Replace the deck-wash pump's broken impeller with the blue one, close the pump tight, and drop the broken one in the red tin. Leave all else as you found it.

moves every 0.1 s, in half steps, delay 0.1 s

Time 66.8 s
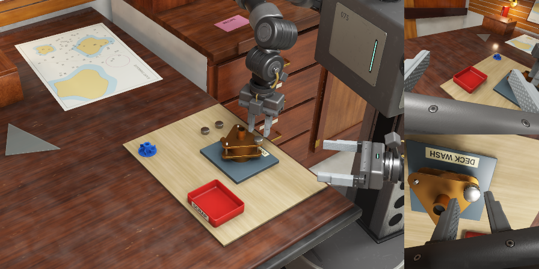C538 R541737556500600500587500451035e527650613 L567702486404511527528505596110e675739476

R499514501
R499528501
R499534501
R500530500
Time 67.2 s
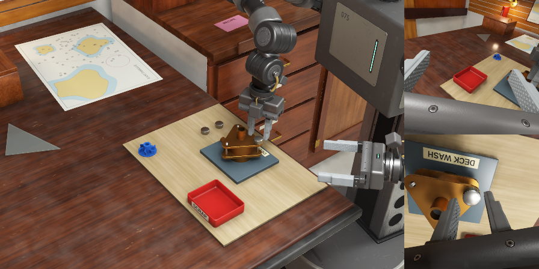C538 R541740556500600500587500451035e526652613 L567702486404511527528505596110e675739476

R500518500
R501506501
hold
R500498500500500500481
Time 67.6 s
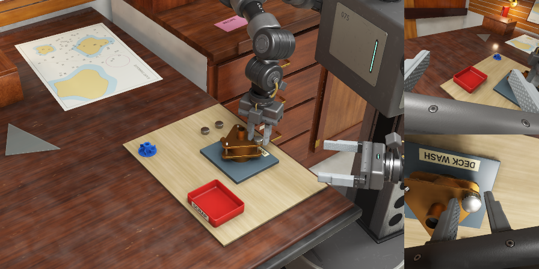C538 R541744556500600500587500451035e525655612 L567702486404511527528505596110e675739476

hold
R500500500
hold
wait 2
R500500500500452500500
